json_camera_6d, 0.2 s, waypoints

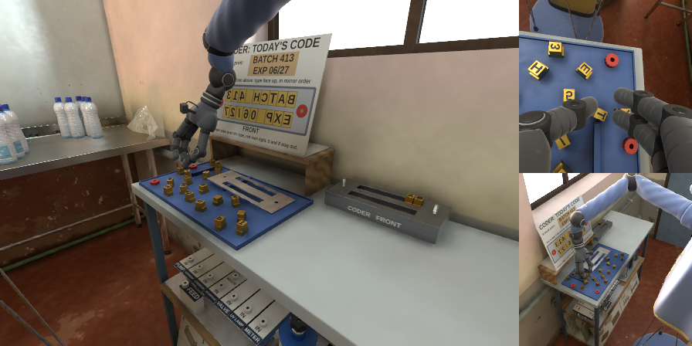R -231 -47 792, -48 86 21, -64 -50 58, 18, tips 0 -21 176, 15 19 178, -15 19 178. Base. Camera 320, -2 -93 -36
{"arm": {"position": [-0.231, -0.047, 0.792], "rotation": [-0.600, -0.144, -0.787, -0.643, -0.498, 0.582], "gripper": 0.018, "thumb": [0.000, -0.021, 0.176], "index": [0.015, 0.019, 0.178], "middle": [-0.015, 0.019, 0.178]}, "base": [0.000, 0.000, 0.000]}

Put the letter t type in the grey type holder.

{"arm": {"position": [-0.228, -0.038, 0.804], "rotation": [-0.604, -0.139, -0.785, -0.640, -0.502, 0.581], "gripper": 0.017, "thumb": [0.000, -0.020, 0.176], "index": [0.015, 0.019, 0.178], "middle": [-0.015, 0.019, 0.178]}, "base": [0.000, 0.000, 0.000]}
